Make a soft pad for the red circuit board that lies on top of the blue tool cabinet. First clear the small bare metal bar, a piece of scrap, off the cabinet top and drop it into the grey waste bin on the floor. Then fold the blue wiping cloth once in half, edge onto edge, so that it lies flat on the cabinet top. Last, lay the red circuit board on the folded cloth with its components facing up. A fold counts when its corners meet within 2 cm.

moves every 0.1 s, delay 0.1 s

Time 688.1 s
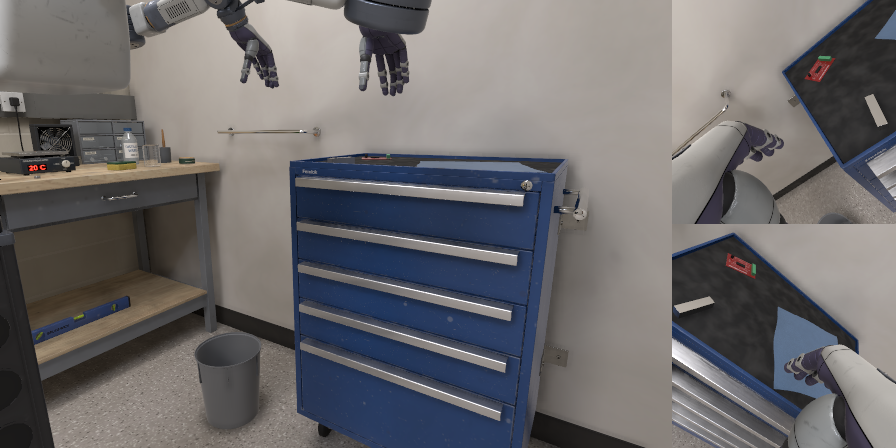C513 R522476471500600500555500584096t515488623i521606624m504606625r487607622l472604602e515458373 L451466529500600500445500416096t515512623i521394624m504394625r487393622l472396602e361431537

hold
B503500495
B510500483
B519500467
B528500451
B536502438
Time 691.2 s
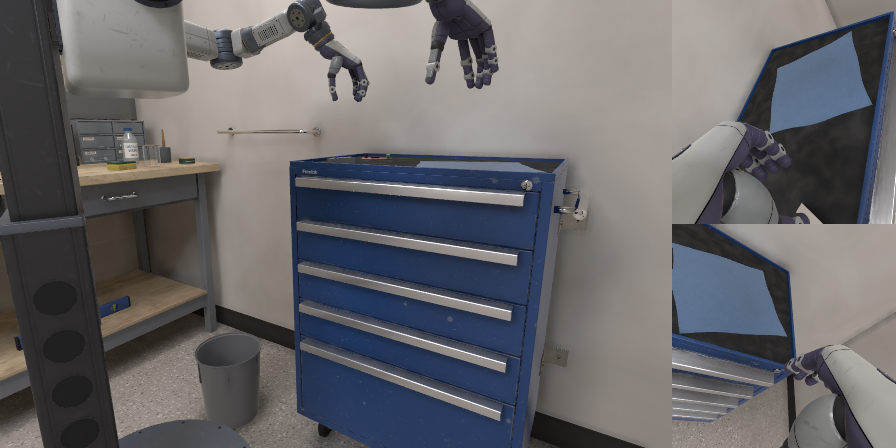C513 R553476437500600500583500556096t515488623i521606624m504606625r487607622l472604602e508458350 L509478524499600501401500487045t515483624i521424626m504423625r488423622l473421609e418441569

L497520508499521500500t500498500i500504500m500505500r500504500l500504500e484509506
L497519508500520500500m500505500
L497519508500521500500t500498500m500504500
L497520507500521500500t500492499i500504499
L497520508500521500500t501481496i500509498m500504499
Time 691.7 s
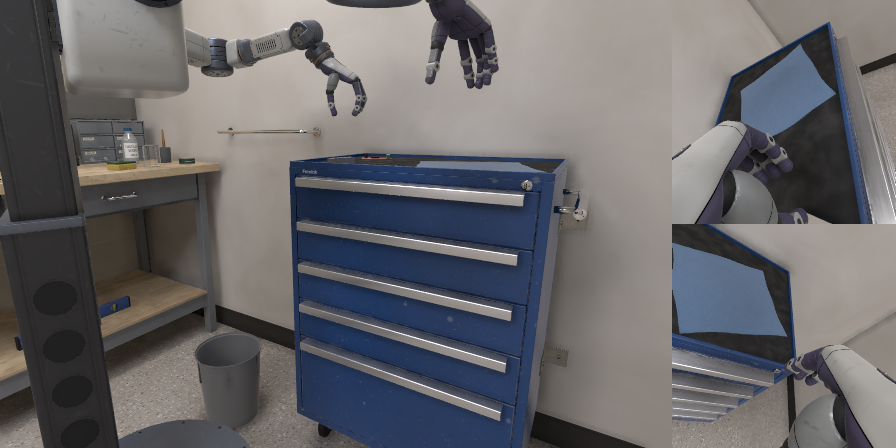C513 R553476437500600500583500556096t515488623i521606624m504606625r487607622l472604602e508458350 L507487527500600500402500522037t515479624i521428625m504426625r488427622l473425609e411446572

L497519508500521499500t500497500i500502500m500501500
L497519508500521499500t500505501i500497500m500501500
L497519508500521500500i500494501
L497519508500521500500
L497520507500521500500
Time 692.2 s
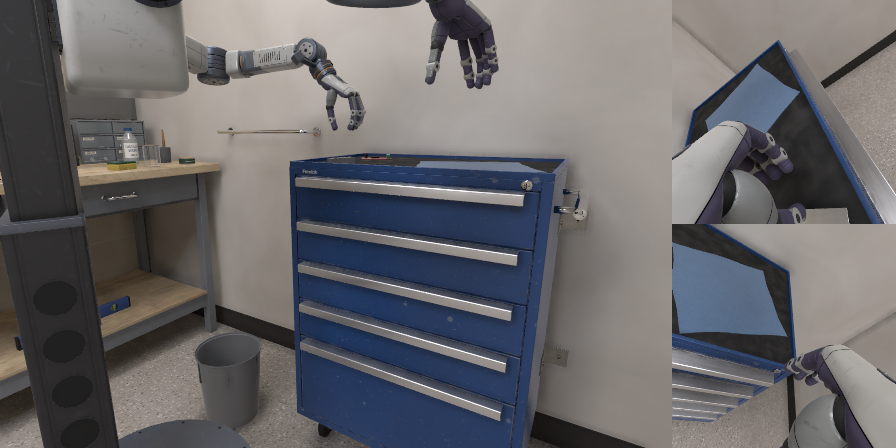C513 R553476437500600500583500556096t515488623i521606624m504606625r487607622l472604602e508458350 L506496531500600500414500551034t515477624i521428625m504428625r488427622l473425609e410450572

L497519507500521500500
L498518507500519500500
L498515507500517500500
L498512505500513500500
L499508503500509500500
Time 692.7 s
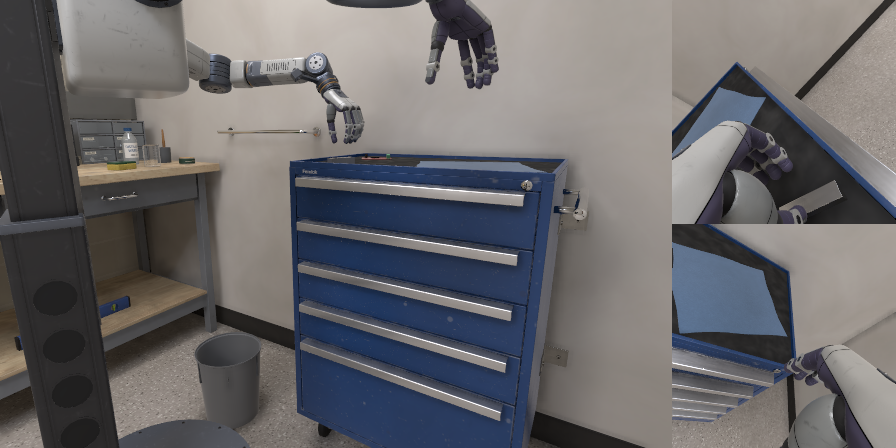C513 R553476437500600500583500556096t515488623i521606624m504606625r487607622l472604602e508458350 L505504534500600500435500576036t515478624i521427625m504428625r488427622l473425609e412457570

L499505502500505500500
hold
hold
hold
L500508500501500500500e500500500
L499516500e501504499
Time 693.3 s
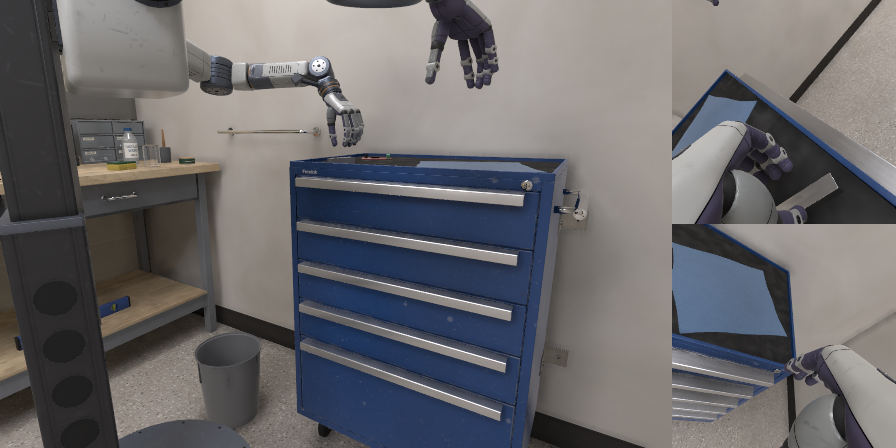C513 R553476437500600500583500556096t515488623i521606624m504606625r487607622l472604602e508458350 L505506535500600499439500579036t515478624i521427625m504428625r488427622l473425609e413458569

L499523500e500507498
L499524500
L499520500
L499515500
L500508500
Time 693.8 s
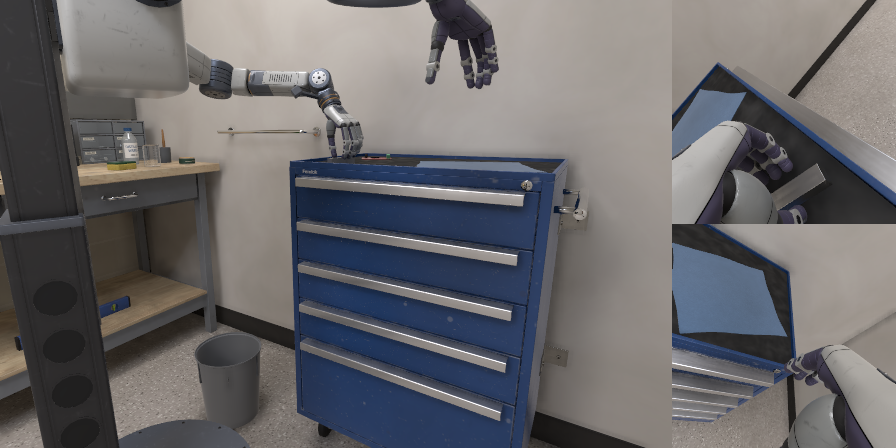C513 R553476437500600500583500556096t515488623i521606624m504606625r487607622l472604602e508457350 L504516535500600500439500579036t515478624i521427625m504428625r488427622l473425609e412461568

hold
hold
hold
Lt500495500i500505500m500504500r500505500l500505500
hold
Lt500495500i500505500m500504500r500505500l500505500
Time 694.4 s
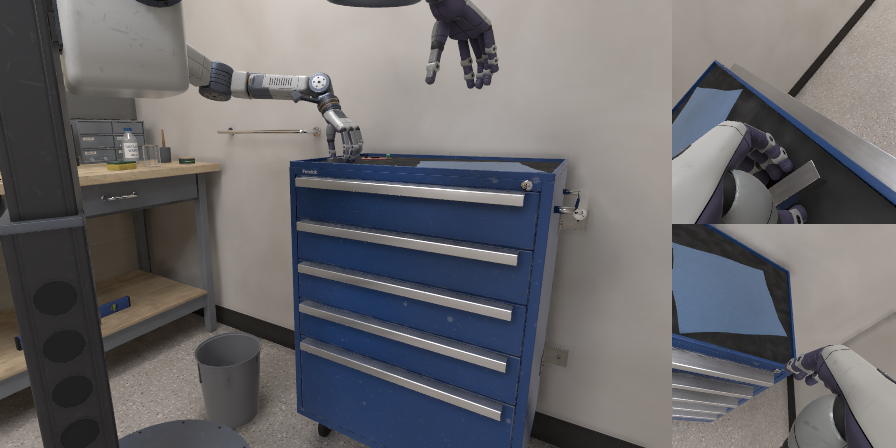C513 R553476437500600500583500556096t515488623i521606624m504606625r487607622l472604602e508457350 L504517535500600500439500579032t515476624i521430625m504430625r488429622l472428609e412462568

Lt500496500i500505500m500504500r500505500l500505500
Lt500496500i500505500m500504500r500505500l500505500
Lt500496500i500505500m500504500r500505500l500505500
Lt500496500i500505500m500504500r500505500l500505500
Lt500496500i500505500m500504500r500505500l500505500
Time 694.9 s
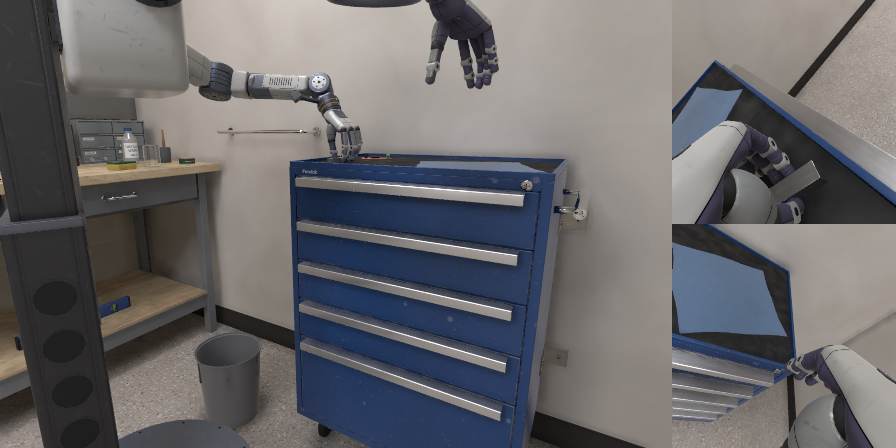C513 R553476437500600500583500556096t515488623i521606624m504606625r487607622l472604602e508457350 L504517535500600500439500579019t515470624i521437626m504436625r488437622l472435609e412462568

Lt500501500i500500499m500504501r500506500l500505500
L500500500m500504500r500500499l500506500
Lt499498499i500502499m499500500r500501499l500504500
Lt500484496i500509499m500501499r500502499l500502500
Lt502473490i499515496m500504497
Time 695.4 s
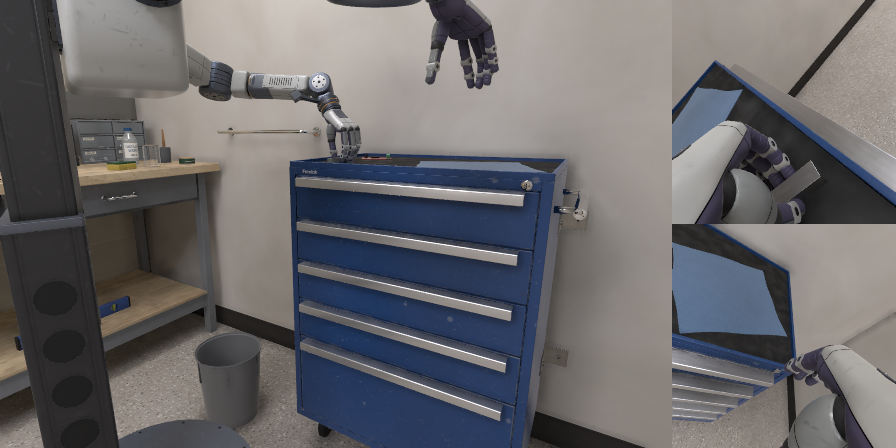C513 R553476437500600500583500556096t515488623i521606624m504606625r487607622l472604602e508457350 L504517535500600500439500579018t516472625i521438625m504439626r487440621l472443609e412462568

Lt504466485i499518493m501508496r501504499
Lt504467486r501505498
Lt503469487i499519492
Li499520492
Lm500508497
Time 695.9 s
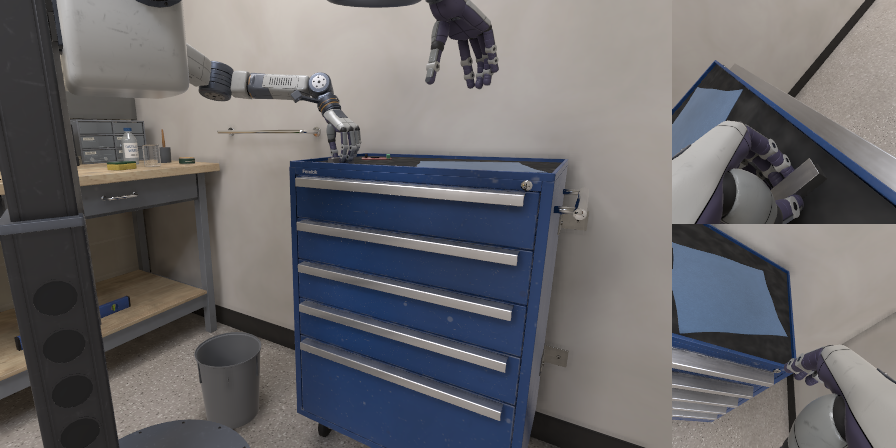C513 R553476437500600500583500556096t515488623i521606624m504606625r487607622l472604602e508457350 L504517535500600500439500579014t516468624i521438626m504439625r488441621l472443609e412462568

hold
hold
L500487500
L499472500
L494456503500498500500
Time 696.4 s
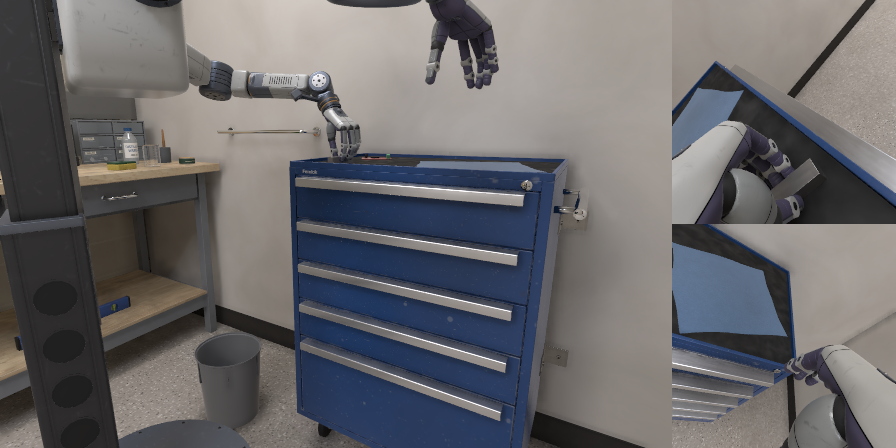C513 R553476437500600500583500556096t515488623i521606624m504606625r487607622l472604602e508457350 L504513535500600500439500579014t516468624i521438626m504439625r488441621l472443609e412460569

L484452506500496500500e482476513
L468461513500492500500
L455476519500489500500
L446491523500486500500
L444498523500485500500
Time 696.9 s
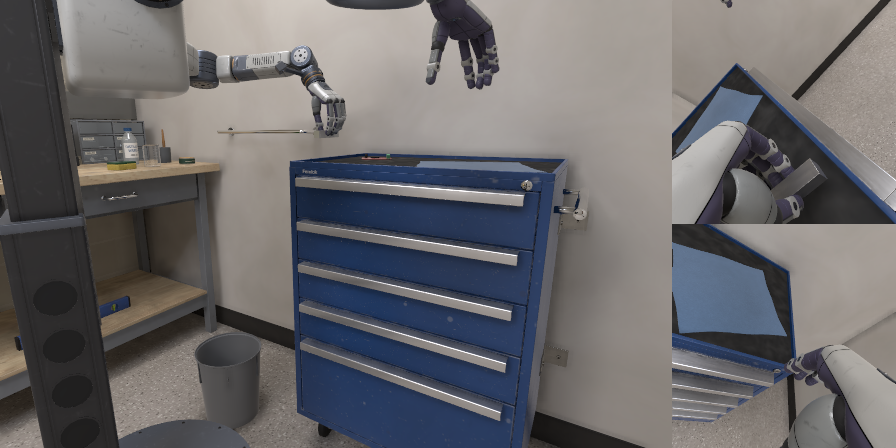C513 R553476437500600500583500556096t515488623i521606624m504606625r487607622l472604602e508458350 L492498541500600501430500571014t516468624i521438626m504439625r488441621l472443609e400453575

L444502523499485501500
L445503522499485501500e434487499
L445506523500485500500
L445510522500484500500
L446517522500484500500t501470487
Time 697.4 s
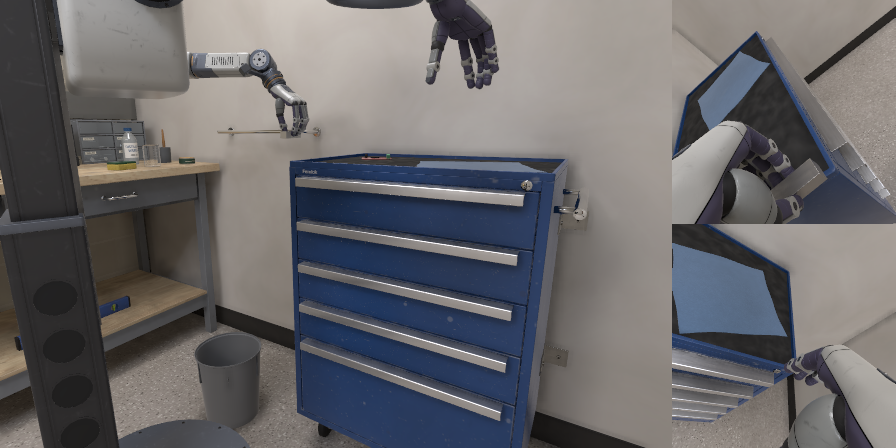C513 R553476437500600500583500556096t515488623i521606624m504606625r487607622l472604602e508458350 L463500554500600500413500549014t516468624i521438626m504439625r488441621l472443609e362447576

L449523521500484501500
L452530520500484501500
L455535518500485501500
L459541516500485500500
L463544515500485500500
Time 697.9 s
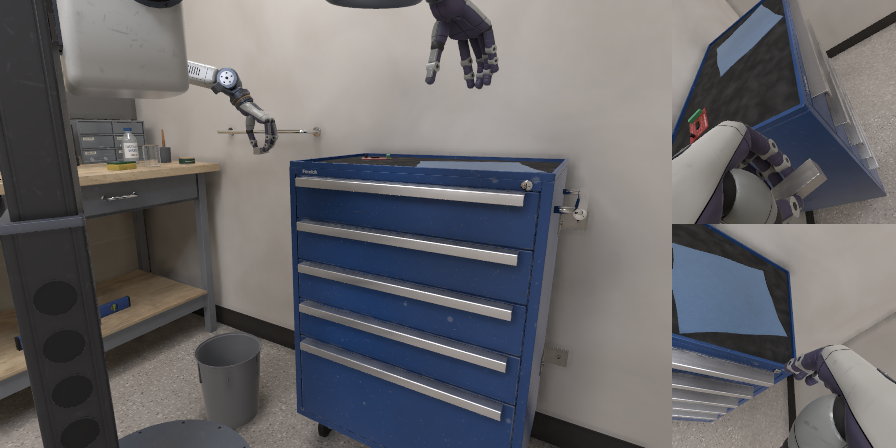C513 R553476437500600500583500556096t515488623i521606624m504606625r487607622l472604602e508458350 L442512563500600500404499527014t516468624i521438626m504439625r488441621l472443609e343442570

L466548513500486500500
L469550512500487500500
L471552511500487500500
L473552511501487501500
L477546509501488501500
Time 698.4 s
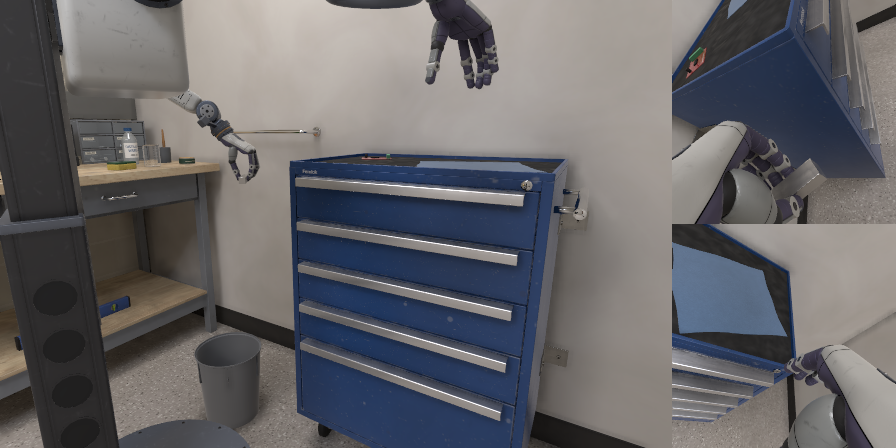C513 R553476437500600500583500556096t515488623i521606624m504606625r487607622l472604602e508458350 L427536570500600500400500504014t516468624i521438626m504439625r488441621l472443609e337440567

L481539508502490501500
L485535506502492500500i499521492
L486533505502492500500
L488533504502493500500
L489532505502493501500
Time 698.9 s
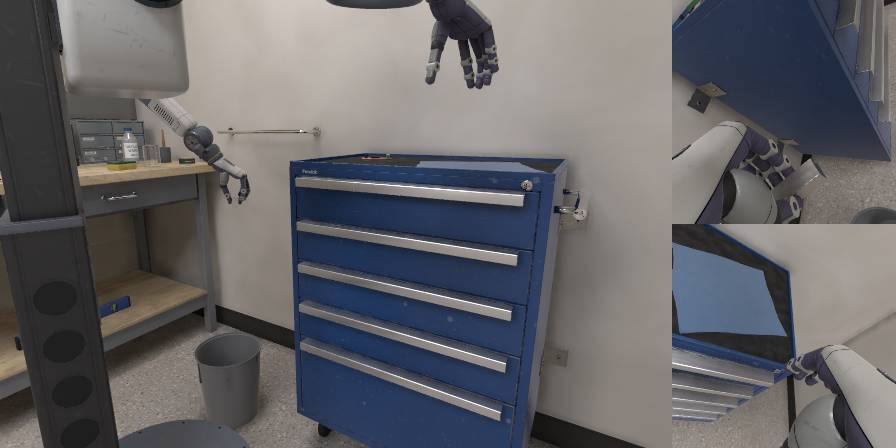C513 R553476437500600500583500556096t515488623i521606624m504606625r487607622l472604602e508458350 L418556574499600503401499488014t516468624i521439626m504440625r488441621l472443609e339447567

L489537505502492501500
L487545506504490502500
L486554505505489502500
L487558505506489502500
L489558504506489502500e502555475
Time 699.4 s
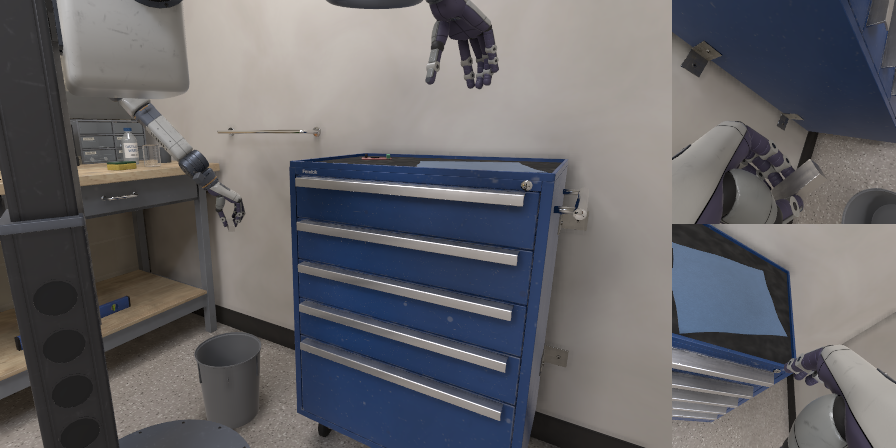C513 R553476437500600500583500556096t515488623i521606624m504606625r487607622l472604602e508458350 L413576576496600507403498474014t516468624i521439626m504440625r488441621l472443609e339461564

L490559503507489503500e506556471
L492560503508489503500e510557467
L492560502508490503500t500470488i499521491m501507497
L493560503507490503500
L493559503507490503500
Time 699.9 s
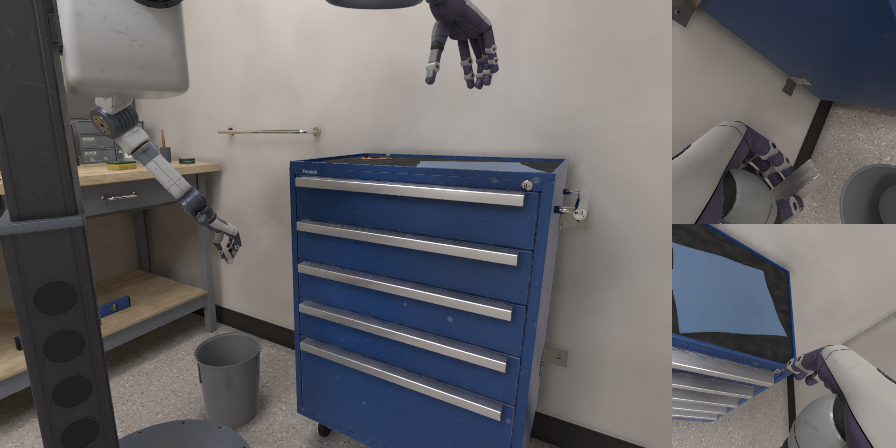C513 R553476437500600500583500556096t515488623i521606624m504606625r487607622l472604602e508458350 L408605578490598517410498457014t516468624i521439626m504440625r488441621l472443609e342488550

L495552502507490503500
L495540500505493503500
L498526501504495502500
L499519503503497501500e526521474
L498520501503496501500e528518476
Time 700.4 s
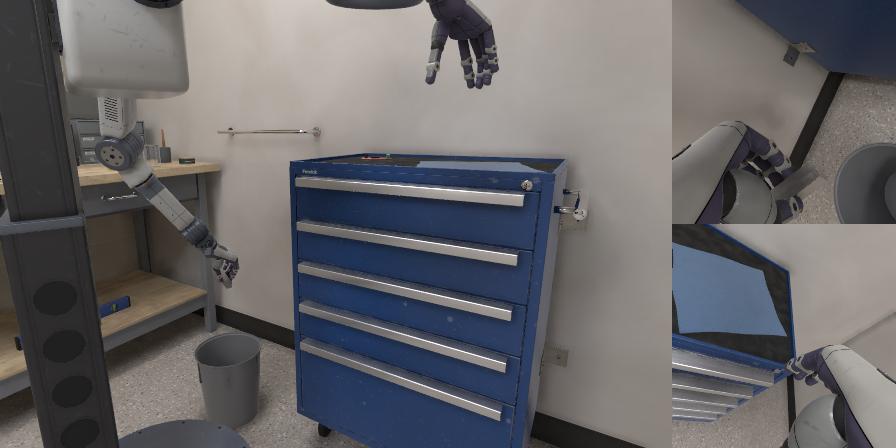C513 R553476437500600500583500556096t515488623i521606624m504606625r487607622l472604602e508458350 L405625580484596523416499446014t515469624i522440625m505440625r488441621l472443609e354509529

L497520500502497501500e529513487
L499519498502497501500e529506502
L500512500e522501509
L500506502e512500507
L500501502e504500503
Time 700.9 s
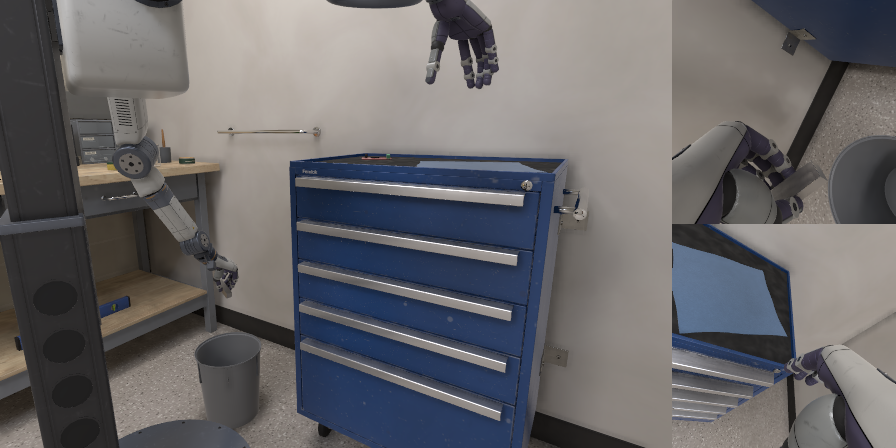C513 R553476437500600500583500556096t515488623i521606624m504606625r487607622l472604602e508458350 L404633580482595525419499442014t515469624i522440625m505440625r488441621l472443609e367514525

L500500501e501500501
hold
Lt502469487r500504499
R500501500
R500505500e500505500 L500505500e499505500
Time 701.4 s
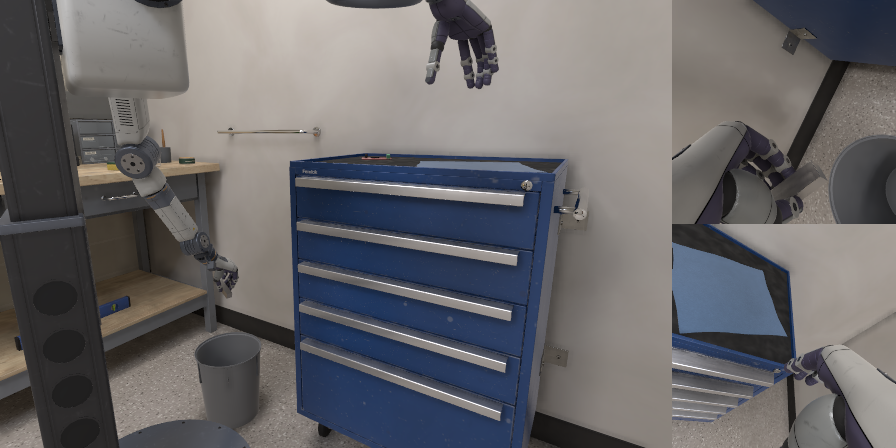C513 R553476437500600500583500556096t515488623i521606624m504606625r487607622l472604602e508458350 L404633580482595525419499442014t515469624i522440625m505440625r487441622l472443609e367514525

R500513500e500513500 L500513500e499513500
R500522500e500521500 L500522500e502521501
R500528500e499525499 L500528501e510524504
R500529500e499525499 L500530500e513524505
R500527500e499524499 L500527501e509523504
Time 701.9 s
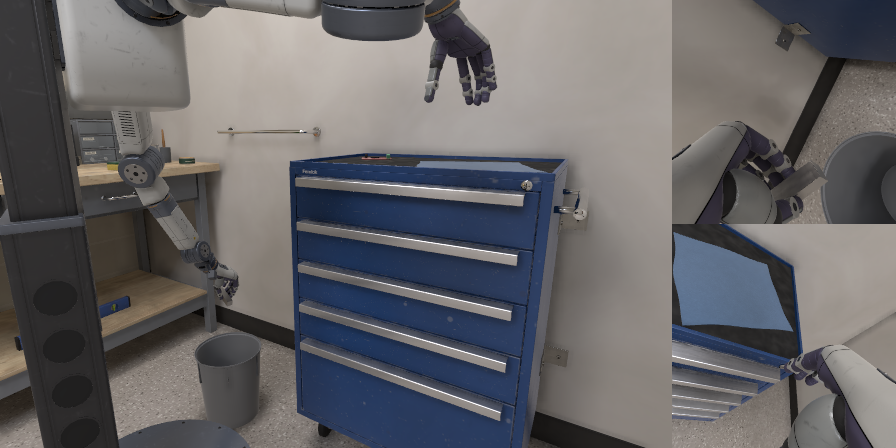C513 R553486437500600500583500556096t515488623i521606624m504606625r487607622l472604602e508467350 L404643580482595525419499442014t515469624i522440625m505440625r487441622l472443609e370523526

R500523500e500523500 L500524500e502523501
R500522500e500523500 L500522500e500523500
R500521500e500522500 L500522500i498521491m500506498r501505498e499523500
R500519500e501523501 L500519500e491523497
R500513500e502519502 L500513501e485520494
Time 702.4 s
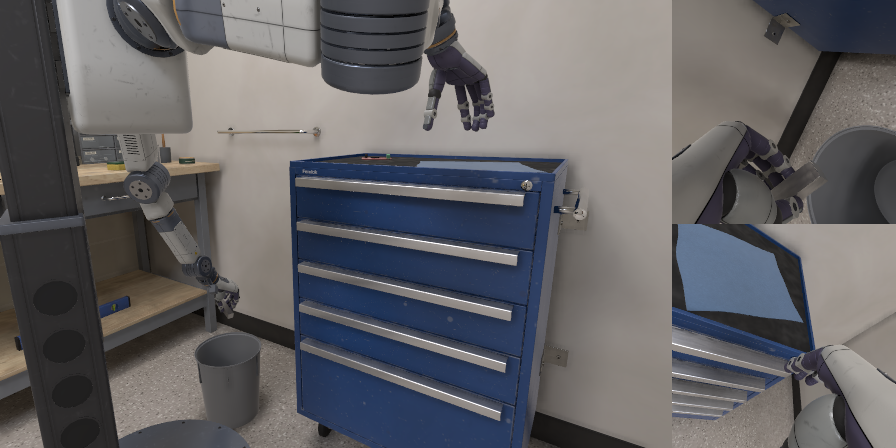C513 R553496437500600500583500556096t515488623i521606624m504606625r487607622l472604602e508475350 L404653580482595525419499442014t515469624i520439625m504440625r488441621l472443609e371532526

Le489511495
L500500500
hold
hold
hold
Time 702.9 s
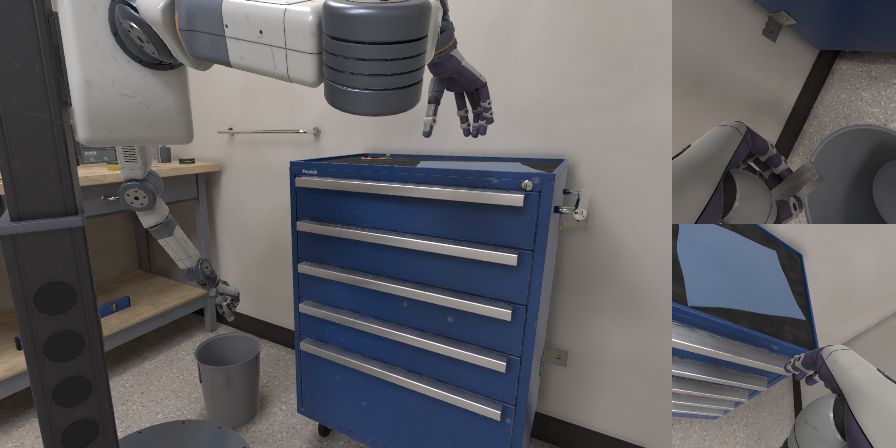C513 R553498437500600500583500556096t515488623i521606624m504606625r487607622l472604602e508480350 L404655580482595525419499442014t515469624i519439625m504440625r488442621l472443609e367537525

Lt501473490i501518493m500504498r500503499
Lt501479493i502513496m500506496
Lt500497500i501492502m501512485r501512491l502504498
Lt499524502i498471502m502519467r502518475l507516485
Lt498536500i495458499m502516455r502519455l509521466
Lt499531498i495465497m501509463r501507456l505511459
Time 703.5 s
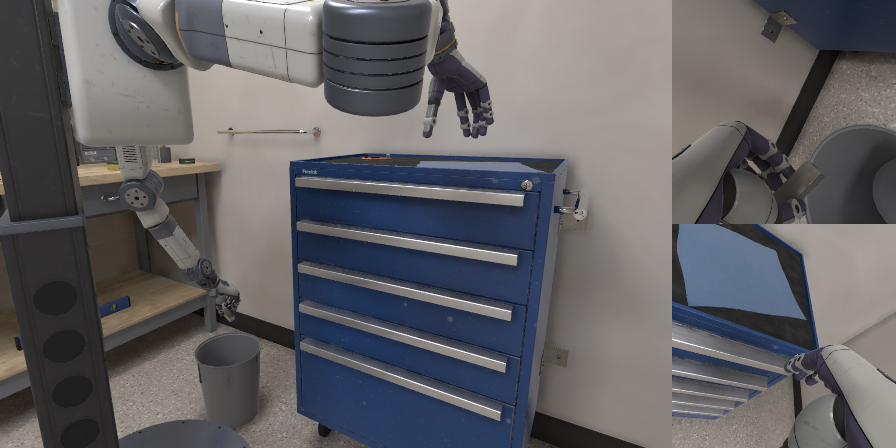C513 R553498437500600500583500556096t515488623i521606624m504606625r487607622l472604602e508480350 L404655580482595525419499442029t516482627i519422628m505454603r489457604l476455601e367537525

Lt500521497i497481496m501499482r500500474l500502467
Lt501512497m500499494r500497491l499498482
Lr500499496l500499495
Lr500499497l500500498
Lm500500499l500500498
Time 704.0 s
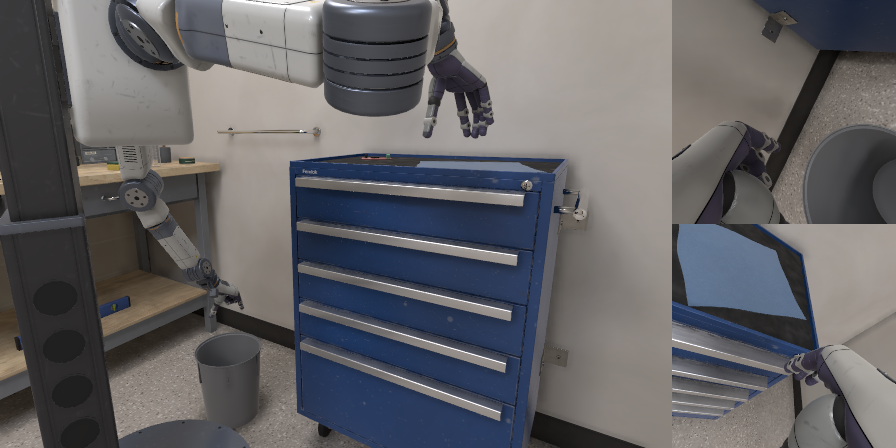C513 R553498437500600500583500556096t515488623i521606624m504606625r487607622l472604602e508480350 L404655580482595525419499442070t515511623i515396624m506457575r490460568l479461561e367537525

hold
Ri499500500m500496500
Ri497500500m500476497r500484501l500495502
Ri496500500m501449480r500456492l502471507
Ri495500500m502444456r502437465l506442492
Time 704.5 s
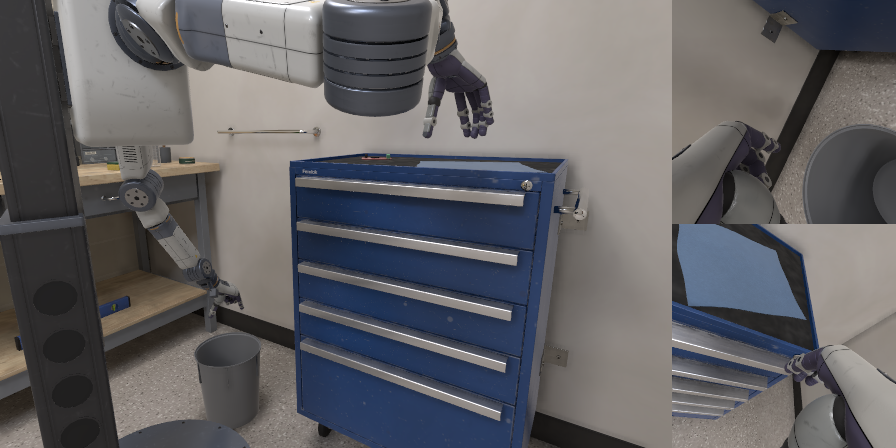C513 R553498437500600500583500556095t515488623i519606624m504591624r487598623l472601604e508480350 L404655580482595525419499442071t516512623i515396624m506457574r490460566l479461559e367537525

Rm502464456r503451448l507441464
Rm501487472r502477456l505465455
Rm501497491r501496479l501491468
Rm500499495r500500495l500500488
Rr500500498
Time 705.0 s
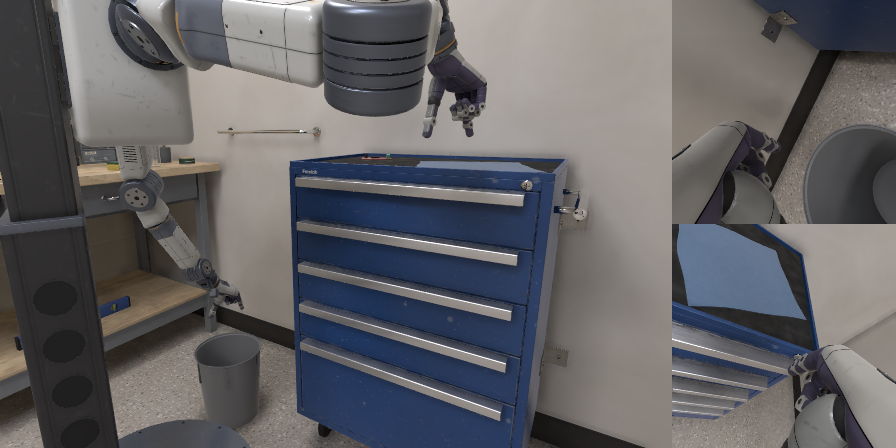C513 R553498437500600500583500556072t515488623i515605624m506543578r490539570l478539565e508480350 L404655580482595525419499442071t516512623i515396624m506457574r490460566l479461559e367537525

Rt500501501i500498501r500501496l501501496 Lt500499500i500501500
Rt500512502i500483502 L500498499t500488501i500512501
Rt500512501l500501497 L501492499499500499500t500486501i500512501
Rt500514501i500487500 L501487499t500485501i500510500e479500488
R500500499t500508500i500491499 L502483502499501499500t500487500i500509499e477497494
